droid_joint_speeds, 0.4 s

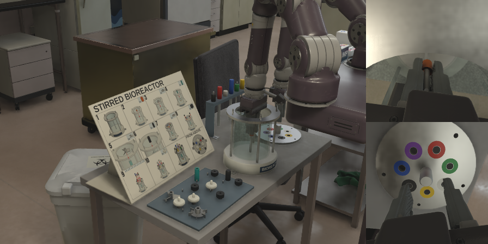R joints 16 50 32 94 -1 5 -33, 389 -285 80, 0 0 -100, 30 -95 0, 45. L joints -36 43 28 99 0 10 36, 348 -17 126, 0 0 -100, 0 -100 0, 14. Torso joints 835. Base. Camera -407 1241 782, 59 -70 -40, -76 -65 0

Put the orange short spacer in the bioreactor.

[0.00, 0.00, 0.00, 0.00, 0.00, 0.00, 0.00, 0.53, 0.00, 0.00, 0.00, 0.00, 0.00, 0.00, 0.00, 0.69, 0.000, 0.000, 0.000, 0.000]
